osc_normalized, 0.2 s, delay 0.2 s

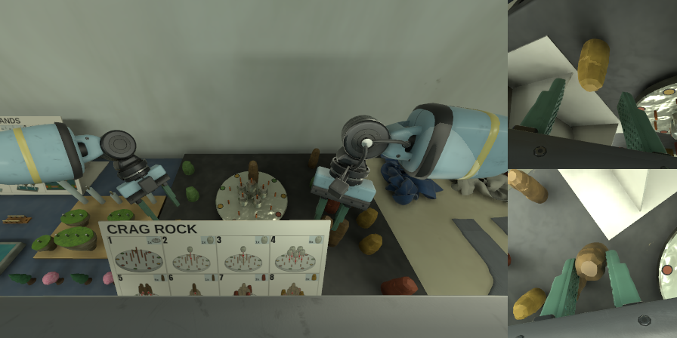R 338 -171 173, -31 14 -94, 40 92 0, 30. L 408 255 108, -32 -38 -87, 78 -63 -1, 56. Base. Head 0 46. Camera 128 0 566, 70 0 -72, 0 -100 0

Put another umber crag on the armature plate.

[0.211, 0.238, 0.034, 0.003, 0.003, -0.142, 1.00, 0.000, 0.000, 0.000, 0.000, 0.000, 0.000, -0.03, 0.000, 0.000, 0.000, 0.000, 0.000]
